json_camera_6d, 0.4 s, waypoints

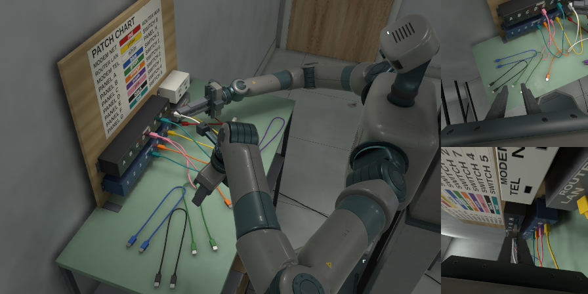R -140 -119 1463, -80 39 -45, -2 74 67, 12. L -45 123 1047, -32 54 78, 58 -54 61, 36. Base. Camera 1054, 2 -74 -67
{"right": {"position": [-0.140, -0.119, 1.463], "rotation": [-0.595, -0.549, 0.587, -0.019, 0.740, 0.673], "gripper": 0.012}, "left": {"position": [-0.045, 0.123, 1.047], "rotation": [-0.754, -0.643, 0.137, 0.576, -0.545, 0.610], "gripper": 0.036}, "base": [0.000, 0.000, 0.000]}

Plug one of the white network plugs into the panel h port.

{"right": {"position": [-0.148, -0.116, 1.470], "rotation": [-0.592, -0.550, 0.589, -0.018, 0.740, 0.673], "gripper": 0.000}, "left": {"position": [-0.045, 0.123, 1.046], "rotation": [-0.754, -0.643, 0.137, 0.576, -0.545, 0.610], "gripper": 0.036}, "base": [0.000, 0.000, 0.000]}
